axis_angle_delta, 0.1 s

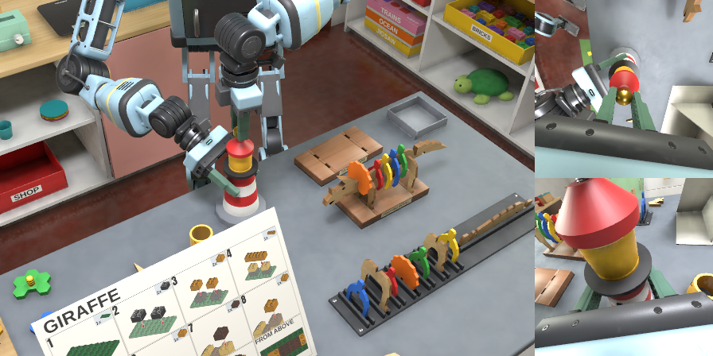R 565 -19 96, 56 71 -43, 78 -62 0, 63. L 561 -26 235, 0 -1 -100, 96 28 0, 24. Base. Camera 1559 -94 1064, -72 9 -69, 11 99 2

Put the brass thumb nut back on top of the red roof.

right position: 0.0 0.0 0.0; rotation: -0.66 0.74 0.14 0.1; gripper: 5.5
left position: 0.0 0.0 -1.0; rotation: -0.41 -0.36 -0.84 0.2; gripper: 0.0
base: 0.0 0.0 0.0
